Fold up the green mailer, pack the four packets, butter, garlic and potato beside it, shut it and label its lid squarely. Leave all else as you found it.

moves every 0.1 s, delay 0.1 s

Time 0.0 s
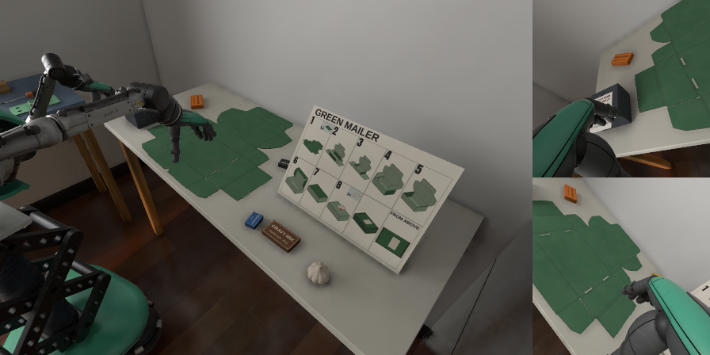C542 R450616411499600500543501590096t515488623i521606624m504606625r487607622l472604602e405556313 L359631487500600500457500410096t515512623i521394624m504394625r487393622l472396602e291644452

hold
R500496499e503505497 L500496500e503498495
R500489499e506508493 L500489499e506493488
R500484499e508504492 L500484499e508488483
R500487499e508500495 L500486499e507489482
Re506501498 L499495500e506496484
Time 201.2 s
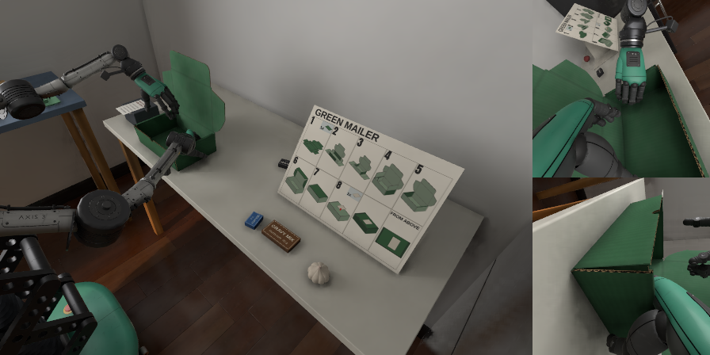C542 R440663466545576546428500570032t515523624i521570625m503570625r487571621l472573610e418616348 L404634491506600506411503545096t515512623i521394624m504394625r487394621l472395602e313606457

R496452496491498509500i500510500m501510500l500510500e510472507
R493442494488499512500e509465511
R496446482488502512500m500502500l500502500e511470501 L496495495499499500500t500492502i500505501m500505500r500506500l500504502
R502458465491507510500t500494500i500506500m500506500r500506500l500506500e516481478 L492487489497498501500l500507504
R509474448493512508500t500489500i500511500m500511500r500511500l501507499 L488480483496497502500i500505500m500505500r500506500
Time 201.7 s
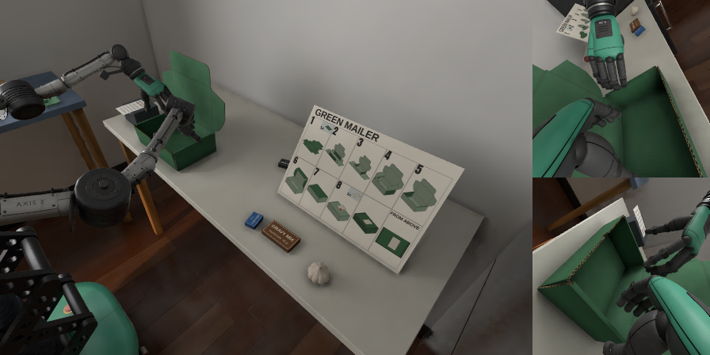C542 R438638458532590530430500572053t515513624i521581625m504581625r487582621l472585610e424603347 L402632489506600505410503544092t515507624i521401626m504398625r487398621l472399604e311607458

R512490436494516508500t500485500i500514500m500514500r500514500l501509498 L487477480496497503500i500500499m500505500r500505500l500501500
R514502431495517508500t500489500l500509497 L485477479495497503500t500499500m500505500l500502501
R514506431495517508500l499506498 L485476480495497502500t500501500i500496498
R514508431495517508500l499503499 L485477480495497502500t500505499
R514508431496517508500e499491437 L485477480494496503500
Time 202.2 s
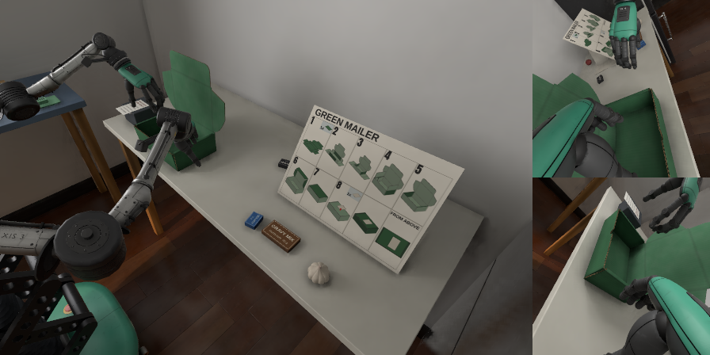C542 R446638423526596514455500589082t515498624i521595625m504595625r487595621l472596607e430602315 L395620478502600497408503538086t515505625i520405627m504404625r487403621l472403606e305608460

R515508431496517509500e494486437 L485476480494496503500t500497500i501493498m500501500
R515508430497517509500 L485476480495497503500t500481502i501500500m500505500
R515508430497517509500 L485475480495497502500t500497500i500496498m500499500
R515508430498516509500 L485476480495497502500t500502499m500498500
R515508431498516509500 L484476480494497502500i500495498e493495503
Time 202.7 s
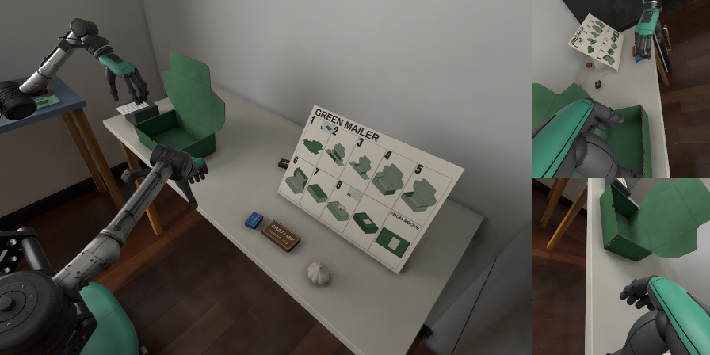C542 R453642386513599503484499599082t515498624i521595625m504595625r487595621l472597606e423593283 L387607467498599488405502532081t515500625i521405627m504404625r487403621l472403606e301608461

R515507432499517508500 L485477481494497503500
R515507436499516508500 L486478482495497502500
R513507442499514508500 L488481484495497502500
R510505459500510505500 L491486489t500486501i500498499m500504500e494494504
R505502480 L496494495t500500499i500493498m500501500
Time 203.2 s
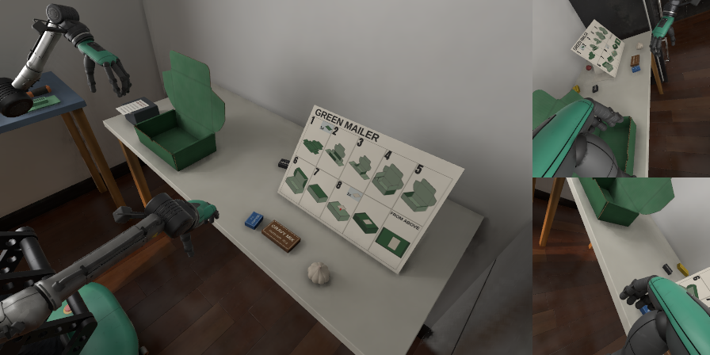C542 R460645355501600501510499599082t515498624i521595625m504595625r487595621l472597606e411578266 L380597458496598480404501527080t515500625i521406627m504404625r487403621l472403606e298606463

R501501495499501501500 L499499499t500503499i500495498m500499500
Lt500507499m500498500
Lt500503500
hold
R499500500
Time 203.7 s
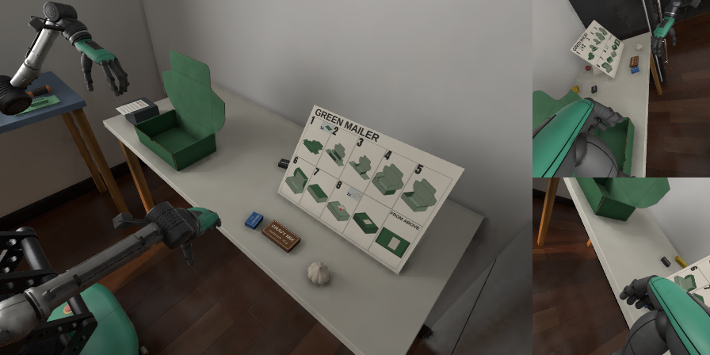C542 R461646354500600500511500599082t515498624i521595625m504595625r487595621l472597606e410577265 L380596458495598479404501527083t515503624i520405627m504404625r487403621l472403606e298605463

R498500499 L499498499t500495501i500494498m500501500
R498500499 L499498499t500500501i501492498m500499500
Lt500501500i501496498m500499500
R499499500 Lm500499500
Li500503499
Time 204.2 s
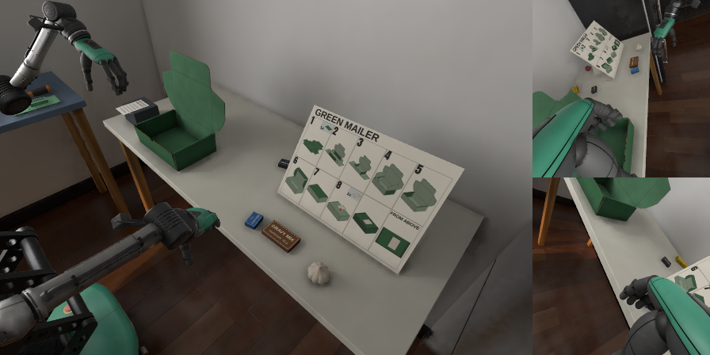C542 R460646354500600500511500599082t515498624i521595625m504595625r487595621l472597606e410577265 L379596457496598479404501527085t515502625i521401626m504403625r487403621l472403606e298605463

Lt500496500i500501500m500502500
Lt500501500m500501500l500499500 B502502500
Lt500501500i500501500 B506505500
Li500502500m500499500 B512510500
B519515500
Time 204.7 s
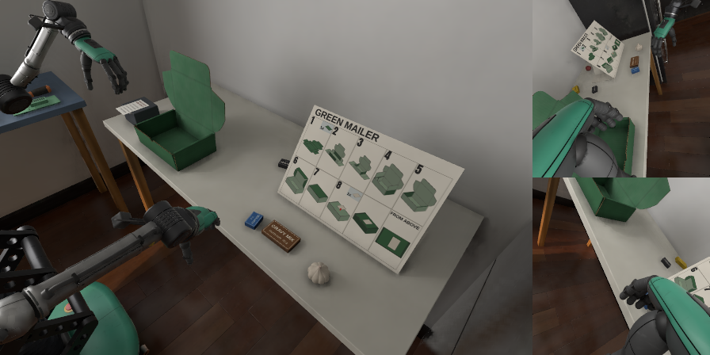C542 R460645356500600500511500599082t515498624i521595625m504595625r487595621l472597606e410577268 L379595460496598480404501527084t515502625i521403625m504404625r487403621l472404607e298605466

B524520500
B529523500
B533527500
B536530500
B539532500
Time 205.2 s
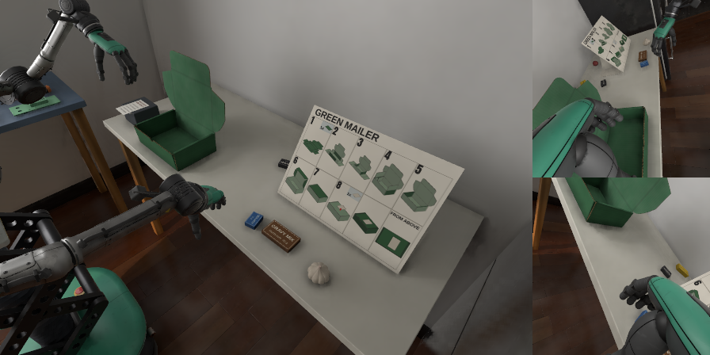C542 R462646377500600500511500599082t515498624i521595625m504595625r487595621l472597606e412577289 L381596480495598480404501527084t515502625i521404625m504404625r487403621l472404607e300605486

B541533500
B541533500
B541533500
B540532500
B538531500
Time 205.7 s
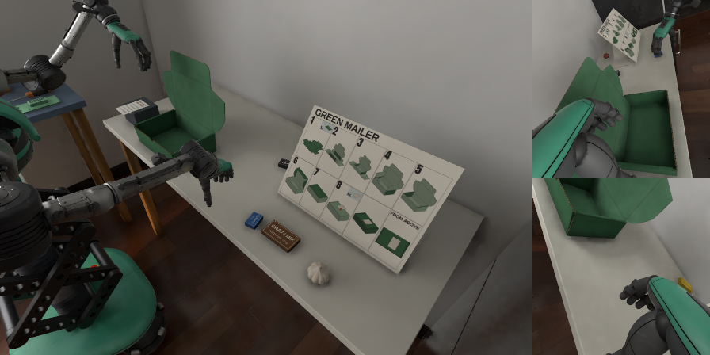C542 R465646405500600500511500599082t515498624i521595625m504595625r487595621l472597606e415577316 L384596508496598479404501527084t515502625i521404625m504404625r487403621l472404607e303605514

B534528501
B531525501
B526521500
B521517500
B515513500
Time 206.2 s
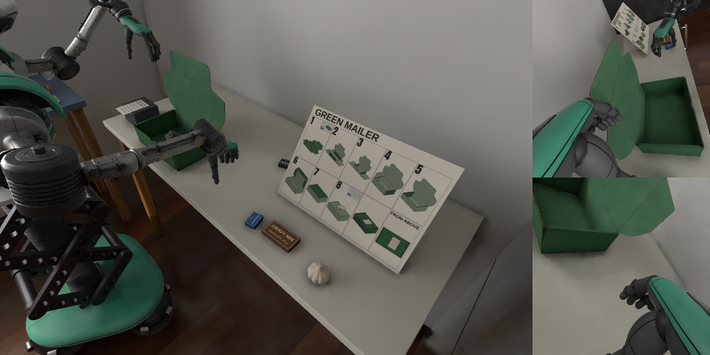C542 R467646425500600500511500599082t515498624i521595625m504595625r487595621l472597606e417577336 L386596528496598479404501527084t515502625i521404625m504404625r487403621l472404607e304605533

B509508500
hold
hold
hold
hold
